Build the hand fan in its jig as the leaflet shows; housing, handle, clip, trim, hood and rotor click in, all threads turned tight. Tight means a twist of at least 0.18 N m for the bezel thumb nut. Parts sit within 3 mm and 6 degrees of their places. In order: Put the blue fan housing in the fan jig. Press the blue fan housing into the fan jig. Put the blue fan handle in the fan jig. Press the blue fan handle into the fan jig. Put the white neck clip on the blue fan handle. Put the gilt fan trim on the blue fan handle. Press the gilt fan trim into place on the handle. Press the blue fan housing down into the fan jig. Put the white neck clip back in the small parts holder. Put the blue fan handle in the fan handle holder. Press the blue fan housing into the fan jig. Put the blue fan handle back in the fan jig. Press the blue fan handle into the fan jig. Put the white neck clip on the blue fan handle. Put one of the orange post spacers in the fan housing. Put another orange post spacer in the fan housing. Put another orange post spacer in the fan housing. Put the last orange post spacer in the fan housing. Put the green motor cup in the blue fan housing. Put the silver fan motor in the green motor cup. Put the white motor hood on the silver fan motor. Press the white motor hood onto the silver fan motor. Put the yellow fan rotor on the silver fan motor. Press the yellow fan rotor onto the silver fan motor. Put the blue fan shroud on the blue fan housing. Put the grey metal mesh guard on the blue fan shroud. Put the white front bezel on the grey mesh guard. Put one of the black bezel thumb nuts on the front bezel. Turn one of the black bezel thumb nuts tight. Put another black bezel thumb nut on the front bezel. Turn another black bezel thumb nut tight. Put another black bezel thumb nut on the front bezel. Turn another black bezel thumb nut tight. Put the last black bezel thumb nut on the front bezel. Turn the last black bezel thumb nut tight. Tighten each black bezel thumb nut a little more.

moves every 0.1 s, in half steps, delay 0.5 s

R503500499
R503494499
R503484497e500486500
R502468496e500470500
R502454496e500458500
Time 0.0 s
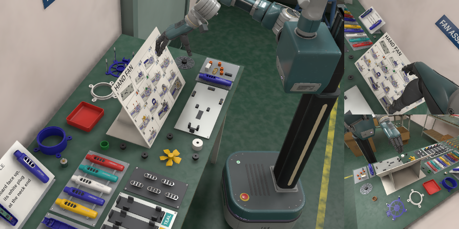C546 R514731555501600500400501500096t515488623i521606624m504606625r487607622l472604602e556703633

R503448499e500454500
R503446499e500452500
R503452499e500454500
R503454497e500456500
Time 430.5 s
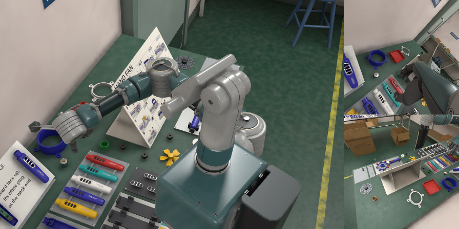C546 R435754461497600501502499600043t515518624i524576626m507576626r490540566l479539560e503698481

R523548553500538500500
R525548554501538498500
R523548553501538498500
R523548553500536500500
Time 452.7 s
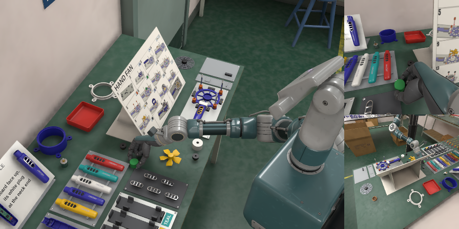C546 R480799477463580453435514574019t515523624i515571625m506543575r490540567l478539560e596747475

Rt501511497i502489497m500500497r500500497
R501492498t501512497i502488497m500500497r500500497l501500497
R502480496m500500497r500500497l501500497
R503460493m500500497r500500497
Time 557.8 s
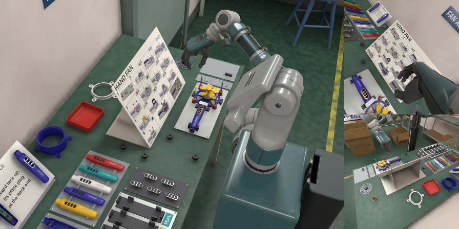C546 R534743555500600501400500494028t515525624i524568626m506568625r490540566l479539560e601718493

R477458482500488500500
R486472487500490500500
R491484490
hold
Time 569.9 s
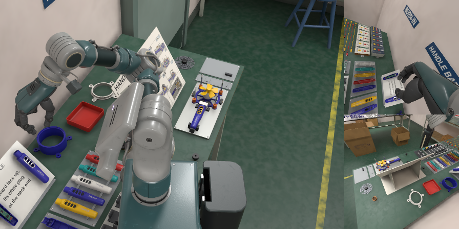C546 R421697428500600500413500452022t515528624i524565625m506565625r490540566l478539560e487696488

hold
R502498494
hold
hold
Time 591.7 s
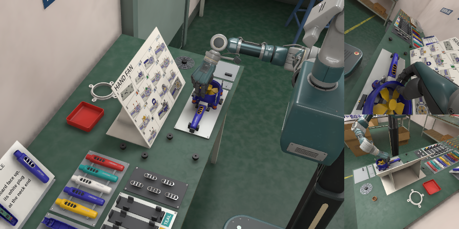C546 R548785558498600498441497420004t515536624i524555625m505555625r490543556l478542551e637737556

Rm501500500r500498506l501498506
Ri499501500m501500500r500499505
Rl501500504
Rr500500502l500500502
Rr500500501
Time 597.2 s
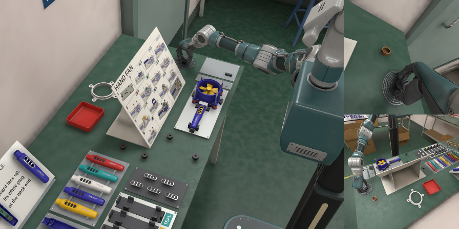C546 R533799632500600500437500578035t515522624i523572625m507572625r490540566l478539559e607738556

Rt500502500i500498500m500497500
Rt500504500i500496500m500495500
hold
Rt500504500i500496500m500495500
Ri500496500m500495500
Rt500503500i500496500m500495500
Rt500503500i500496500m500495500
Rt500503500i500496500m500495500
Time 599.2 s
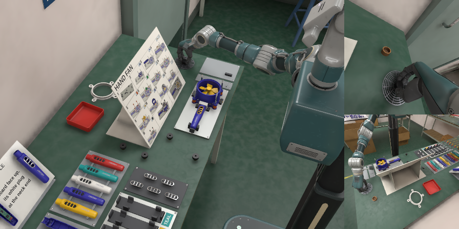C546 R533798632500600501437499578018t515529624i524562625m506561625r490540563l479539556e608738556

R537452396498484499500
R537454396498484499500r499501499l500501499
R537454396498484499500r499501499l500501499
R537452396498484499500
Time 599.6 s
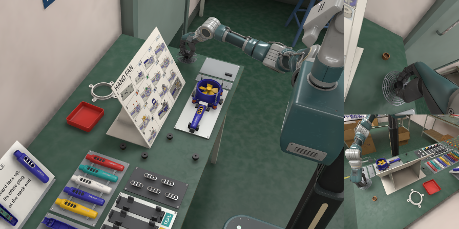C546 R536784625500600501435499576018t515529624i524562625m506561625r490540559l479539553e620737558

R538452399498484499500
R537456396498484499500r500501499l500501500
R536466398498484499500
R532500407498486499500
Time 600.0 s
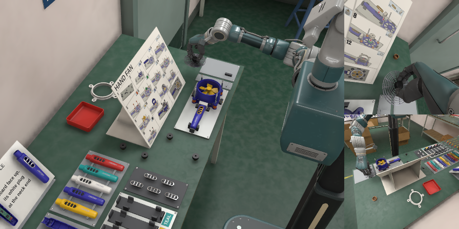C546 R543774604500600501426499568017t515529624i523562625m506561625r490541557l479540552e639733558

R528538423498488499500
R518562453
R507562479500496500500
R502546494
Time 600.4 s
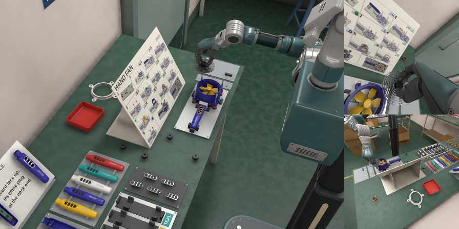C546 R550765583500600501419499559017t515529624i523562625m506561625r490542556l478541551e651728557

R502530496
R501512498
hold
hold
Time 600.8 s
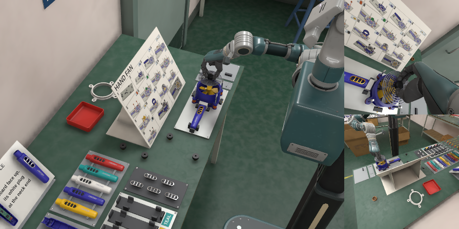C546 R555770568500600500415500552017t515529624i523562625m506561625r490542556l478542551e658732551

hold
hold
R499506497502500501500
R498514499
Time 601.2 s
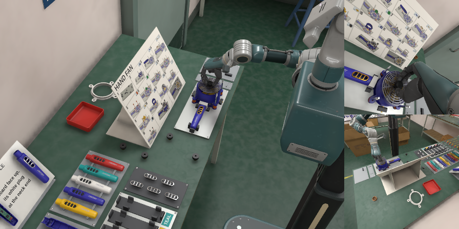C546 R555777567500600500414500551017t515529624i523562625m506561625r490542556l478542551e659734549

R500516500502500501500
R501512498
R502508496502500501500
hold
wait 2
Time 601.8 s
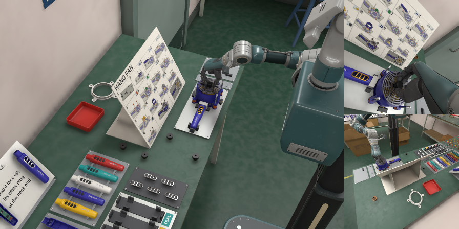C546 R555779568500600501414499551017t515529624i523562625m506561625r490542556l478542551e659735548

hold
Rt499507498i500497499m500496498
Rt500499500i500499500m500499500
Ri500501500m500501500
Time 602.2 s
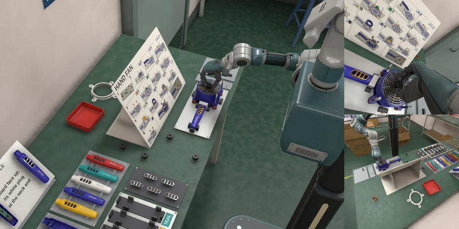C546 R555781568499600502414498551017t515529624i523562625m506561625r490542556l478542551e659736547

Rt500499500i500502500m500502500
Rt500499500i500503500m500503500
Rt500498500i500503500m500503500
Rt500496500i500504500m500506500r500500503l501498502
Rt500498500i500504500r500499504l500499503
Rr500497504l501498506
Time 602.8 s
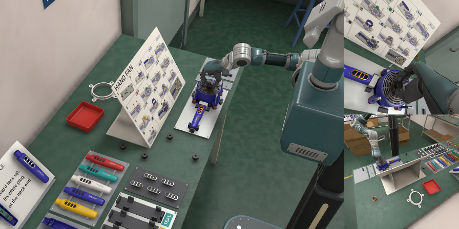C546 R555781568499600502414499551020t515527624i524563625m506562625r490542556l478542551e659736547

Rr500499505l500499504
hold
Rr500500504l500500502
Rr500500502
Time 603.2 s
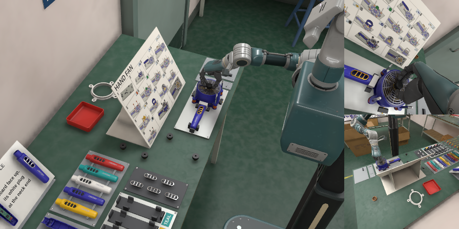C546 R555781568499600502414499551028t515525624i524567625m506567625r490542558l478541552e659736547

Rr500500502
Rl501500501
R496484494500498500500t500494500i500506500m500506500
R489460489500492500500t500489500i500512500m500512500
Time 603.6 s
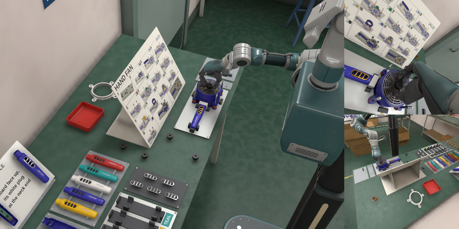C546 R555781568499600502414499551030t515524624i524569625m507569625r490541563l478540557e659736547

R477444482500482500500t500484500i500516500m500516500l500499501
R464442472500470500500t500482500i500517500m500517500
R456448464500464500500t500482500i500517500m500517500
R455454462500462500500t500482500i500514501m500517500
R456458460500462500500t501485499i500513499m500515500
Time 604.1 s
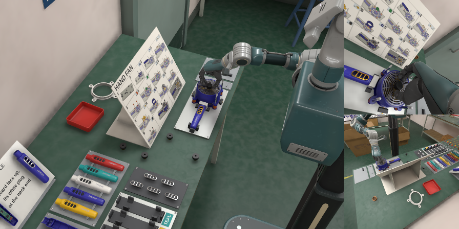C546 R555779567499600502414499551036t515522624i524572625m507572625r490541566l479540559e659736548

R455458462500462500500i500508498
R454458461498462499500
R454460461498462499500
R456460460500460500500
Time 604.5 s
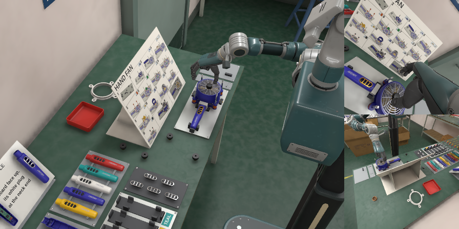C546 R547768562499600502405499531080t515500625i524595626m507594626r490541566l479539560e654729555

R456458460500460500500
R456458460499462502500
R455458462497462501500
R455460462498462499500
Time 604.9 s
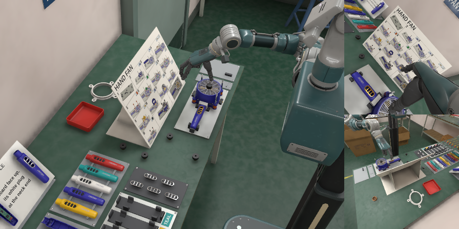C546 R538760554500600501400500504096t516488623i524602626m507606626r490541566l479539560e644725561

R455458462500462500500
R456458460500462500500
R456458460500462500500
R456458460500462500500
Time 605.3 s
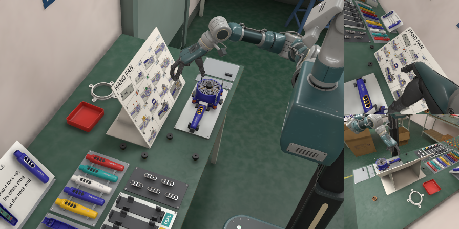C546 R528751547499600501403500477096t516488623i524601626m507606626r490541566l479539560e630727563

R457460462500462500500
R457460462500462500500
R457458462500462500500
R456458460500464500500
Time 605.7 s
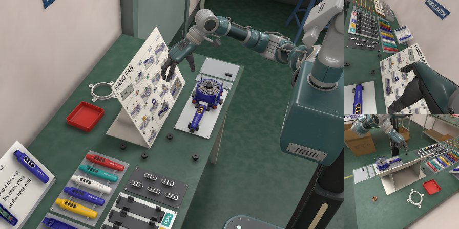C546 R519743539500600500413500451096t516488623i524601626m507606626r490541566l479539560e614729563

R458460461500464500500
R463464465500468500500
R470470472499474502500
R480478481499480502500
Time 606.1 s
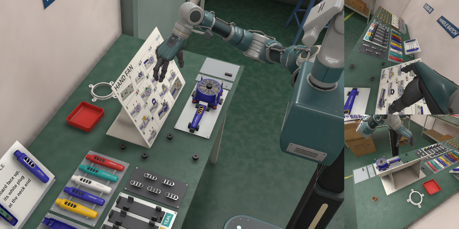C546 R509735532500600500430500429096t516488623i524601626m507606626r490541566l479539560e596726560

R488486486500488500500
R495492491500494500500
hold
hold
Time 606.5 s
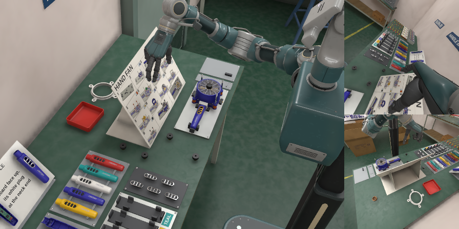C546 R500727525500600500449500414096t516488623i524601626m507606626r490541566l479539560e580721555

R501500498
hold
hold
hold
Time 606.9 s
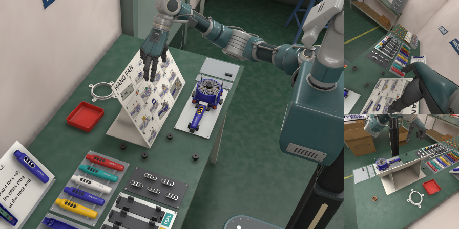C546 R498725523500600499456499410096t516488623i524601626m507606626r490541566l479539560e574718552

hold
Re505488509
Re514468523
Re519454532
Re519448532
Re519450527
R502498496500500500500e516446524
Re517450520
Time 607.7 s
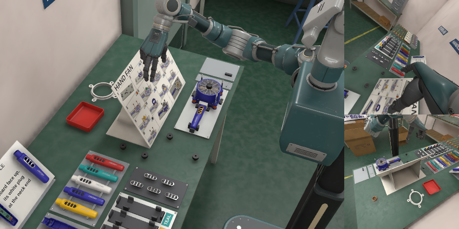C546 R498725523500600499456499410096t516488623i524601626m507606626r490541566l479539560e574718553

Re516448518
Re513448514
Re511450511
Re510450508
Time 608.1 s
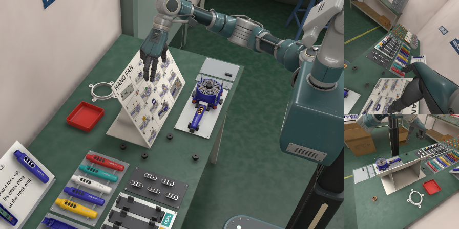C546 R498725523500600500456500410096t516488623i524601626m507606626r490541566l479539560e579708559

hold
hold
hold
hold
